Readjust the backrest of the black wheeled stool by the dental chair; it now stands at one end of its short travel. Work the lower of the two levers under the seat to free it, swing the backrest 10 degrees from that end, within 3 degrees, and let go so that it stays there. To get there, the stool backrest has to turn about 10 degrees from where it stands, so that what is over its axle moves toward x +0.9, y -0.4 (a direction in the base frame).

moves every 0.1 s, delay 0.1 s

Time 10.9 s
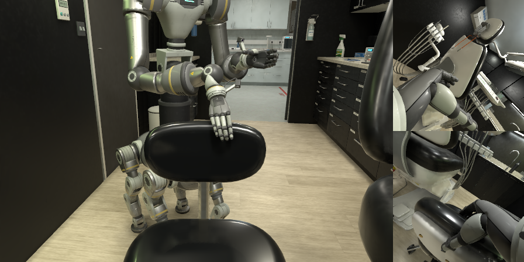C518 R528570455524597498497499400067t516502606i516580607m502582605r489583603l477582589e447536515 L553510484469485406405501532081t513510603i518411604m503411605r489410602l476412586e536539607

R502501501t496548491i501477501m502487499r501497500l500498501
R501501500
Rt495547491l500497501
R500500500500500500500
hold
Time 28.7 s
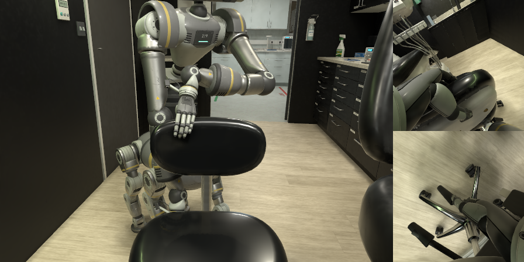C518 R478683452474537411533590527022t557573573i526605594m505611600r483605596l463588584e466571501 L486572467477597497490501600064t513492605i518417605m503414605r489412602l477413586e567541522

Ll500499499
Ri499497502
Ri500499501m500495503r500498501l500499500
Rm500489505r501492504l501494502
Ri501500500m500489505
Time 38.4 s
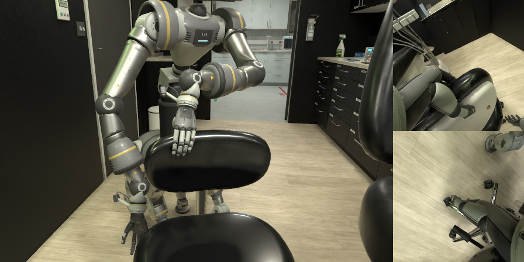C518 R443667439482543411520590539022t557574572i526604595m505612600r483605596l462588583e424556486 L486575437476597506490491599061t521490605i516416605m503415605r489415603l477412585e554530511

R494497499 Lt493454481
R499500500
hold
hold
Rt502497502i500500499 Lt493453480i503526501
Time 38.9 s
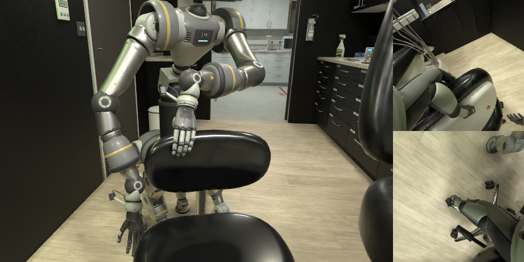C518 R441666439482543411520590539022t557574572i526604595m505612600r483605596l462588583e421554486 L486575437476597506489491599061t520490605i516416605m503415605r489415603l477412585e554530511

Rt509477513i498502498m500500499l501501500
Rt501444525i494504496m499503495r502502498l503504498
Rt474417523i492505495m499500493r504505495l505509494 Lt492454480
Rt450417507i494504496m499501492r505506493l507512491
Rt457445495m499501493r504506493l508512490
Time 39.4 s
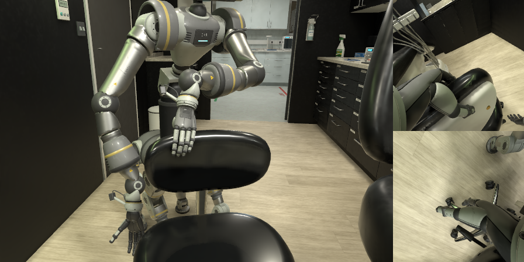C518 R441666439482543411520590539071t560526596i521607592m504612597r485606594l465592581e421554486 L486575437476597506489491599061t520490605i516416605m503415605r489415603l477412585e554530511

Rt475471488m500499496r503502496
Rt489490492r501501498l504505495
Rt496496496
L500500500500500500500
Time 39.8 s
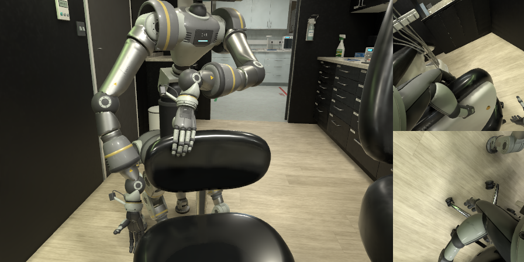C518 R441666439482543411520590539081t516470591i518610590m503611591r490611588l473604571e421554486 L486575437476597506489491599061t520490605i516416605m503415605r489415603l477412585e554530511

Rt498500498l501501499
Rt499500499
R500500500501500500500 Lt493454481i503525501r501506501
L500500500500500500500
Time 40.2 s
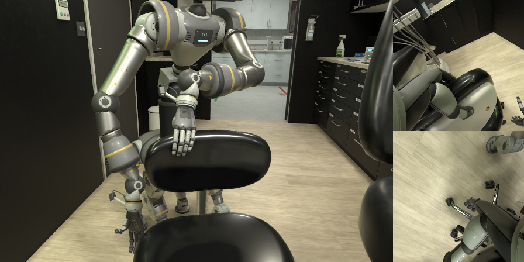C518 R441666439482543411520590539081t513469589i518610590m504610590r489611588l474605570e421554486 L486575437476597505487492599061t518490605i516416605m503415605r489414603l477412585e553531511

hold
hold
hold
L501499497500504501500t497461487i501520502m501512501r500505501
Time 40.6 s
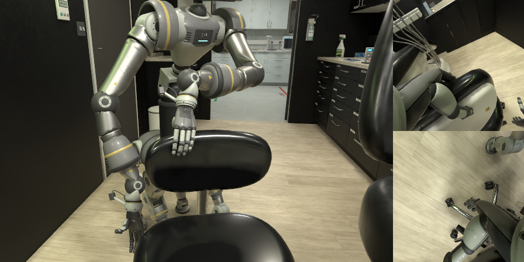C518 R441666439482543412520589540081t513469589i518610590m504610590r489611588l474605569e421554485 L486575437477597505485492599062t517490605i517416605m503415605r489414603l477412585e553531511

R499499499t500501502i500499501m500499502r500498502l501498502 L502496496500506501500t497483497i501508501m501506500r500503500l500501501
R495491496500505497500t500505505i500495504m500495505r500495504l501496505 L505489496t500499500i500501500m500501500r500501500
R490481491501511494500r500495504 L508479497i500499500m500499500r500499500l500500499e512482494
R485468486502518490500i500496503m500495504r500495504 L515467500500502500500t499498500r500498500l500499499e522473493
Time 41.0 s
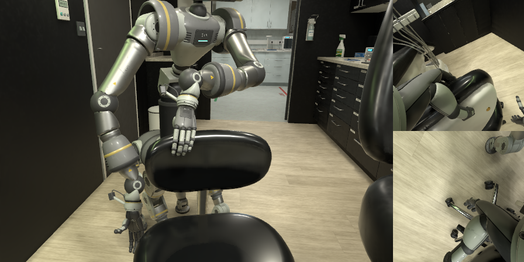C518 R440664438480544412523589539081t513470591i518608591m504609592r489609589l475604572e419553485 L486573436476597506489491599063t518492605i517417605m503416605r489416603l477412585e554530511

R483458482503523486500i500496503m500495503r500495504l501496504 L520463505t499502500i500497500m500497500r500496500l500497498e529469494
R484450479503525485500i500497503m500496503 L526463511500497499500t498509500i500496500m500495500r500493498l500493496e534469499
R488445478503525485500t499501501i500497503 L532465517498493497500t497515499i501494498m501492498r500490495l500491494e535475505
R492443479503526485500t499503502 L537471522497491496500t497516499i501492496m501490496r500489494l499490492e536485511
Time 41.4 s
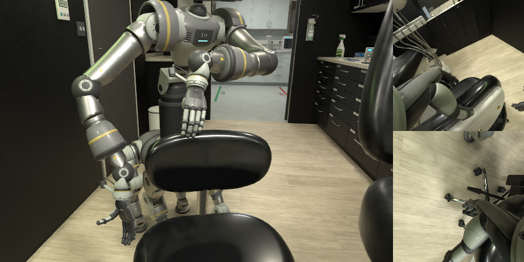C518 R433648431463552423550581531081t513474594i518603595m504603597r490603594l476599577e407538478 L495559438477597505489492599066t516493605i517414605m503413605r489411603l477409583e566518509

R496442479503526485500i500498501m500499501 L540477524497490496500t498514498i501490495m500489494r500488492l499493493e536491515
R500441479503525485500t500510505i499493503m500496501 L543484525498490496500t498512496i500489493m500489493r501491494l498492492e536493519
R504439480502525485500t500501501i499500500m500500499 L543489527497491496500t499511495i500489493m500489493r501489492e535495522
R509439482502526485500i500502499m500501499 L543494528497491497500i500493495m500493495r500492494e535497526
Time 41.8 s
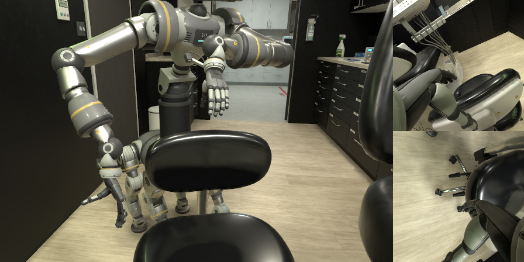C518 R430623423450565442574566510081t512478596i518600598m504601599r490602595l476599577e399515471 L512548448482598498474498597081t513510603i518403600m503401599r489398595l476400575e581513515

R513440483503526485500 L544498528498491497500i500497498m500497498r500495496l499497496e533501529
R518442485503525485500 L544501528498492497500i500501501m500501501r500500499e530508532
R521444487503525485500t500499499 L543504528498493496500i500502502m500502502r500502502e529508535
R526446490503525485500 L543508528498493496500i500503502m500503502r500503502e527505537
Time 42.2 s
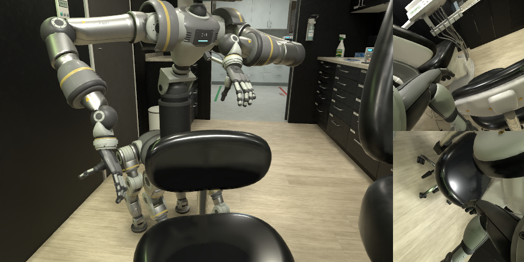C518 R436598417449578465586548481081t512478597i518601597m504601598r490602595l476599577e397494467 L531547460487599491462503592081t513519599i518397595m503394595r490391589l475396571e596514528

R530448492503525485500 L543510528498493497500t501500500i500503502m500503502r500503503l500499499e526502539
R534452496503526485500 L542512528498493498500i500503502m500503502r500503502e525503542
R537455497503526485500 L542514526499493498500i500503502m500503502r500503502l500500501e521503542
R541458500503525485500 L537514523499494497500t501500500m500503502r500503502l500501502e516502539
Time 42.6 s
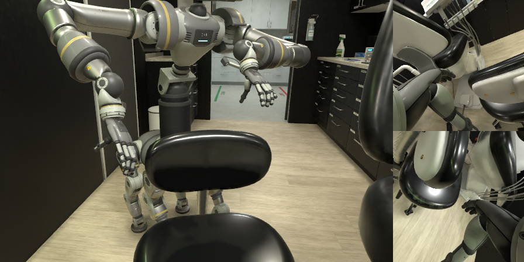C518 R449576414458590487581530450081t513478596i518602597m504602598r490602595l476599577e397482467 L550551472493599487453508588081t513519599i518400598m503398598r490394592l474395571e607515545

R544462504503525484500 L531512519499495497500m500503502r500503502l501502502e512501534
R547468508503525484500 L522509513499497499500m500503502r500503502l501502502e508501525
R550473510503525485500 L515507508499498499500r500503502l501502502e505500516
R552478512503526485500 L507504504r500503502l500501501
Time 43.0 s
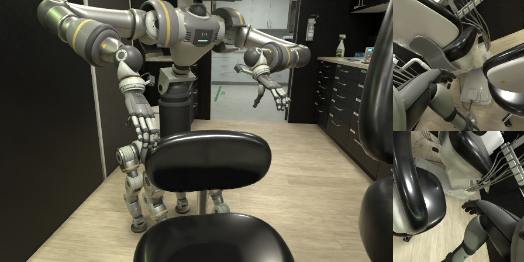C518 R468559416478598503563516424081t513478596i518602597m504602598r490602595l476599577e397485467 L563556480497599485447511584081t514519599i518403599m503401600r490398594l475399574e613516560

R553482516503526485500 Lr500503502
R555487520503525485500 L500500500r500502502l500500501
R556492522503525485500 Lt499500500l500501501
R555498525502523487500e548556487
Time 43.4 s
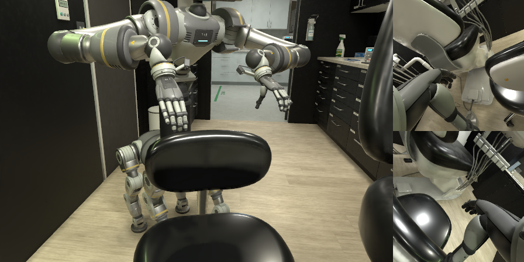C518 R492552424503599511533510406081t513478596i518602597m504602598r489602595l476599577e405509462 L565557481498599484446512584081t514518599i518403599m503403601r490401597l476401577e613516562

R554502528502519489500e553549489 Lt499500500l500502502
R550506528501511493500e552540493 Ll500502502
R543509525 Ll500503502
R530508520 Ll500502502
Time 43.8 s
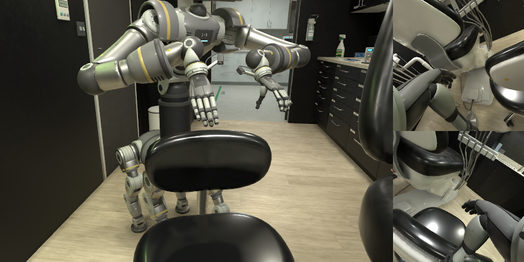C518 R515552435522597511508509401081t513478596i518602597m504602598r489602595l476599577e427531457 L565557481498599484446512584081t513518599i518403599m503403601r490402597l476403579e613516562

R519506514500500500500
R510504506
hold
hold
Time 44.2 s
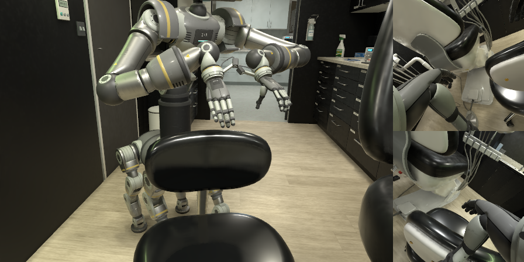C518 R525554441523597510507509401081t513478596i518602597m504602598r489602595l476599577e438537457 L565557481498599484446512584081t513518599i518403599m503403601r490402597l476405580e613516562

R499500500
hold
hold
R502510502t500501501i500499501r500499501l500499501
R505521504500501500500t500508504i500495502m500498501r500495503l500496504
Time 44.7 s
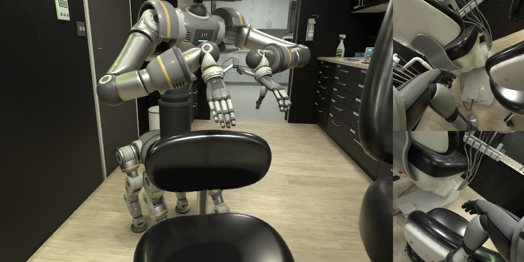C518 R525555441523597510507509401081t513478596i518602597m504602598r489602595l476599577e438537457 L565557481498599484446512584081t513518599i518403599m503403601r490402597l476405580e613516562

R508531505t500503502i500496502m500498502r500497502l500498502
R509534504500502500500t500504502i500495503m500496503r500494503l500496503
R508533504i500498502m500496503r500495503l501495503e503511508
R506527503t500503502i500497503m500494504r500495503l500495504
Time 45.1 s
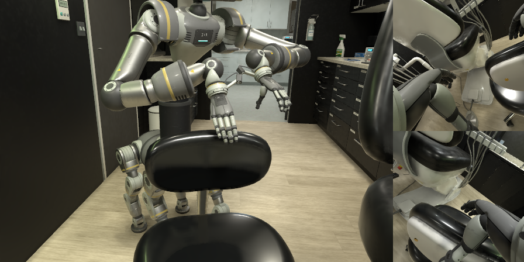C518 R528568443523597510505509401081t512482599i518597599m504599600r490597598l476594582e439543461 L565557481498599484446512584081t513518599i518403599m503403601r490402597l476405580e613516562

R505519502t500505504i500496503r500496503l500495503
R503512501t500507504i500494503m500495503r500496503
R501506500i500493503m500494502r500495502
Rt500509502i500494502m500497500
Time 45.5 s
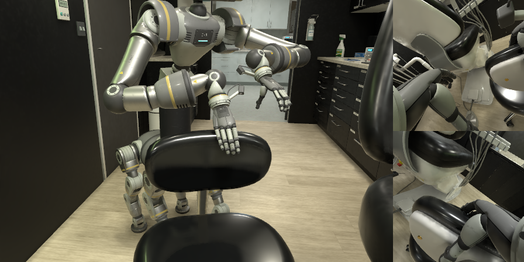C518 R530575444523597510505509401081t512488603i518592603m504593604r490592602l477587586e440545463 L565557481498599484446512584081t513518599i518403599m503403601r490402597l476405580e613516562

Rt500508502i500495502m500498500l500503498
Rr500496500
Rt500504501i500497501m500499501r500496500
Rt500504501r500498500
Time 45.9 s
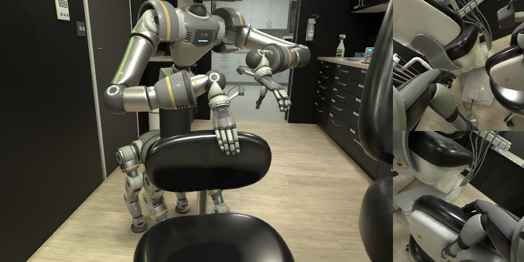C518 R530576444523597510505509401080t512496605i518587605m504590604r490588602l477590584e440545463 L565557481498599484446512584081t513518599i518403599m503403601r490402597l476405580e613516562

Rt500508502i500494502m500495502r500498501
Rt500510502i500492502m500494501r500497501
Rt500509501m500494501r500497501
Rt500510501i500492502
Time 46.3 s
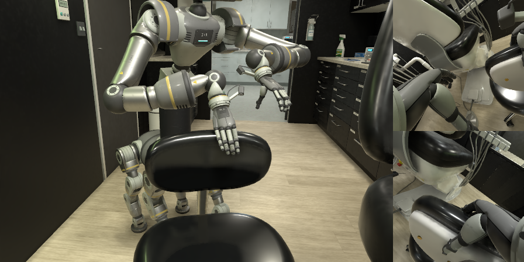C518 R530575443523597510505509401072t512501606i518584606m504586606r490588602l477590584e440545463 L565557481498599484446512584081t513518599i518403599m503403601r490402597l476405580e613516562

Rt500511500i499492501
Rt500511501i499491502m500495500
Rt500512501i499490502r500497501l500499501
Rt500513501i500490502m500494500r500496501
Rt501515501i500489502
R500500499500499500500t501516500i500488501r500497501
R499500496500498500500t501518500m500494500l500499501
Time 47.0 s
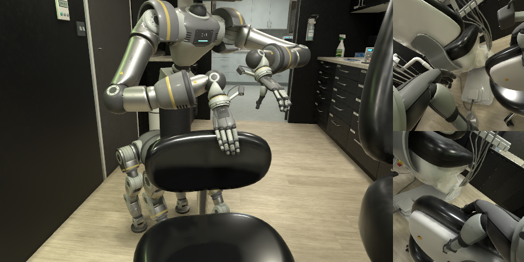C518 R530575443523597510505509401070t513502606i518584606m504586605r490587602l477590584e440545463 L565557481498599484446512584081t513518599i518403599m503403601r490402597l476405580e613516562

R497500491500498500500t500520500i499488502m500493501r500497501
R495500486500498500500t499522500i499488502
R493499480500498500500t498526499r500499500l500498501
R491500474500498500500t497528499i500489501m500496500
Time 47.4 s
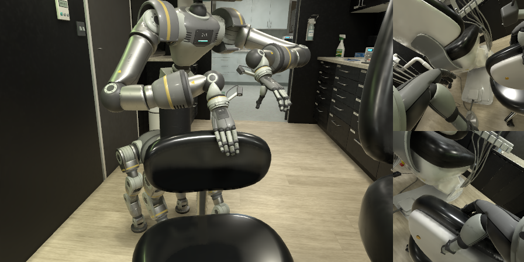C518 R529576441522597511509509401070t515500606i517581606m503583606r490585603l477589585e438544463 L565557482498599484446512584081t513518599i518403599m503403601r490402597l476405580e613516562

R490500470500497500500t496530499i501488501r500499500
R490499467500497500500t495531498l499501499
R489499464500497500500t493532498i501486501m501495500r500498500
R488500462501497500500l500502499e491485492
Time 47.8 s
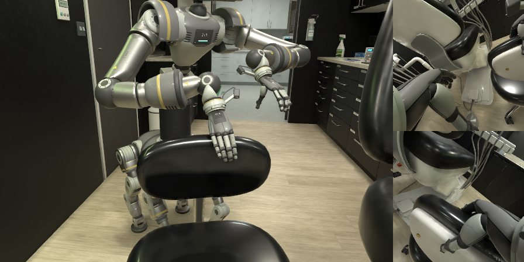C518 R526576430522597511513509401069t517501606i517582606m504583606r490584603l477587586e435541461 L565557481498599484446512584081t513518599i518403599m503403601r490402597l476405580e613516562

R488500461501497500500t493533497i500484501m500493500e493485491
R488500460500498500500r500497500
R489500459t498534496i499483501m499492500r500495501l500499501
R489500459500500500500t501535496m499491500r499494501l500498501
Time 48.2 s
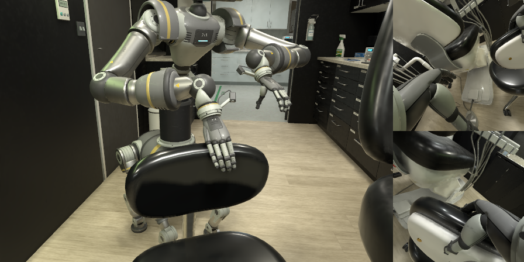C518 R522576415522597513517509402069t509502605i519581606m505584605r491587602l477590584e432536458 L565557481498599484446512584081t513518599i518403599m503403601r490402597l476405580e613516562

R490500460500500500500t504537496i499483501r499493501l499497502
R490500461499500501500t507538496i498483501
R491500462t508540495i498482501m498490500r498492501
R492500464499502501500t509541495
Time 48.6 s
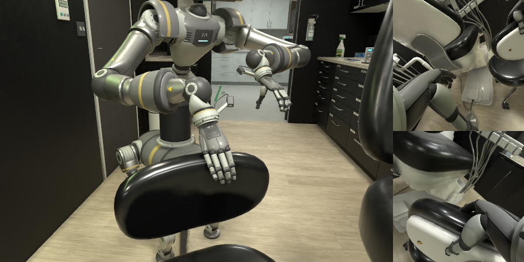C518 R520576399521597514521509403068t508501605i519580606m505584605r491587602l477590584e435533455 L565557481498599484446512584081t513518599i518403599m503403601r490402597l476405580e613516562

R492500467499502500500t510542494i498481501m498489500
R493500469t511544493i497480501l498496503
R495500472499502501500
R496500476t511546492i497479501m498488500r498491502
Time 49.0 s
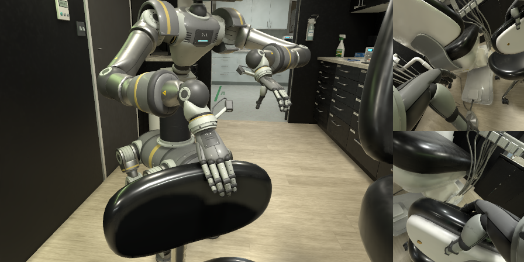C518 R519576386521597514523509403068t509502605i519581606m505584605r491587602l477591584e440532453 L565557481498599484446512584081t513518599i518403599m503403601r490402597l476405580e613516562

R496500481t511547491i498478501l499495503
R496500485t510548490i498476500m498487500
R496500488500503500500
R497500491t510548490r498491502l499498501
